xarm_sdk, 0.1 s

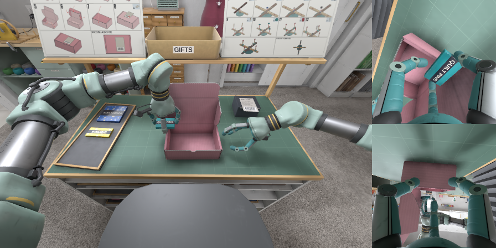R 467 -185 84, 6 79 -61, -90 32 31, 66, tips 0 -41 146, 36 21 147, -35 20 147. L 498 85 124, 1 0 -100, 41 91 1, 67, tips 0 53 146, 20 -12 143, -40 -29 146. Base. Head 0 46. Camera 106 -1 544, 69 0 -72, 0 -100 0
right.set_servo_cartesian([467.4, -185.3, 84.2, 153.0, 46.5, -129.8])
right.set_gripper_position(395)
right.move_thumb(0.0, -41.2, 146.3)
right.move_index(35.6, 20.6, 146.8)
right.move_middle(-35.4, 20.4, 147.0)
left.set_servo_cartesian([498.4, 85.1, 123.9, 179.4, 0.6, 155.6])
left.set_gripper_position(403)
left.move_thumb(0.0, 52.6, 146.3)
left.move_index(19.8, -11.7, 143.2)
left.move_middle(-40.3, -28.7, 146.4)
base.move(0.0, 0.0, 0.0)
head.move(0.0, 46.0)

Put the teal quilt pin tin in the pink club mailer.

right.set_servo_cartesian([467.4, -185.1, 84.2, 153.1, 46.4, -129.7])
right.set_gripper_position(394)
right.move_thumb(0.0, -41.3, 146.3)
right.move_index(35.6, 20.5, 146.1)
right.move_middle(-35.3, 20.4, 146.3)
left.set_servo_cartesian([502.6, 26.0, 123.7, 179.5, 0.9, 155.5])
left.set_gripper_position(315)
left.move_thumb(0.0, 41.3, 145.5)
left.move_index(20.1, -12.0, 143.9)
left.move_middle(-30.0, -15.8, 144.5)
head.move(0.1, 46.0)
